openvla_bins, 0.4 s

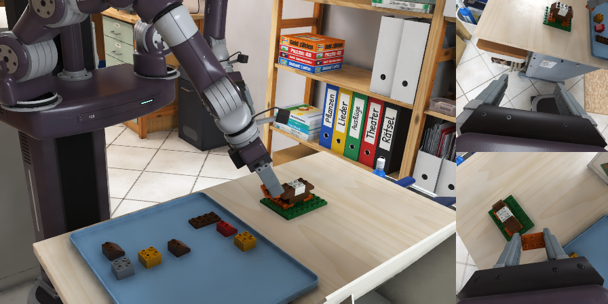R 95 67 956, 48 77 42, 16 40 -90, 47. L 26 -111 1305, 32 94 -15, -79 17 -60, 94. Base. Camera 537, 4 -91 -41

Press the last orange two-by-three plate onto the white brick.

152 116 159 131 78 105 99 128 128 128 128 128 128 255 128 128 128
